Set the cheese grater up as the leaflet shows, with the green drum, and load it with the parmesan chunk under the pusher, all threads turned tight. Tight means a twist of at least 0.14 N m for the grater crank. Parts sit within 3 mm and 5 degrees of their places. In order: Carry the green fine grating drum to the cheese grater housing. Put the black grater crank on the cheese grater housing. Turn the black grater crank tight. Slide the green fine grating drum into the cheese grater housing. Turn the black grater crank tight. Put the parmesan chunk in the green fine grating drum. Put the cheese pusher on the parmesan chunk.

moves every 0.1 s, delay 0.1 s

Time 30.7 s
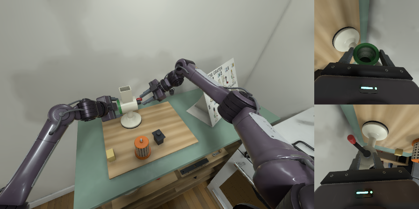C542 R479612385419558490535534413038e565568322 L449615375523562575473430566078e406602257

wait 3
R500499497
hold
hold
R504494510504503503471
R505489524509506507500
R497484534514509511500
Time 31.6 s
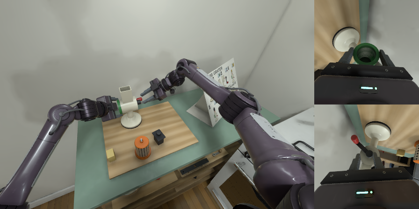C542 R480610389417555495531539413038e566568322 L449615375523562575473430566078e406602257

R486482538517512513500
R476491534515511509500
R470508525510509502500
R476530514505506494500
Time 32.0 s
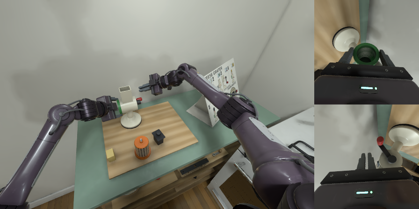C542 R473606405411542517513560421007e565573321 L449615375523562575473430566078e406602257

R490548504501502488500
R502552490498498485500
R510549475496495485500
R515542462494493487500
